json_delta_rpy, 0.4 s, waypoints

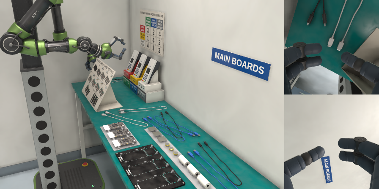R 386 -232 1266, 98 -4 19, -19 1 98, 21, tips 0 -20 129, 12 18 130, -12 18 130. L 330 454 931, -5 10 -99, 43 -90 -11, 29, tips 0 23 130, 12 -23 131, -12 -22 131. Base. Camera -110 -1601 1557, 37 85 -38, 92 -40 0

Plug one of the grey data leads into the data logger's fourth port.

{"right": {"position": {"x": 0.0, "y": -0.2, "z": 0.0}, "thumb": {"thumb_x": 0.0, "thumb_y": 0.4, "thumb_z": -0.4}, "index": {"index_x": 0.0, "index_y": 0.3, "index_z": 0.1}, "middle": {"middle_x": 0.0, "middle_y": 0.3, "middle_z": 0.1}}, "left": {"position": {"x": -38.0, "y": -0.8, "z": -58.3}, "rotation": {"roll": -6.1, "pitch": -2.7, "yaw": -15.2}, "grip": 0.14, "thumb": {"thumb_x": 0.0, "thumb_y": -8.6, "thumb_z": -3.5}, "index": {"index_x": 0.0, "index_y": 6.3, "index_z": -2.3}, "middle": {"middle_x": 0.0, "middle_y": 6.2, "middle_z": -2.4}}, "base": {"forward": 0.1, "left": 0.1, "turn_left": 0.0}}
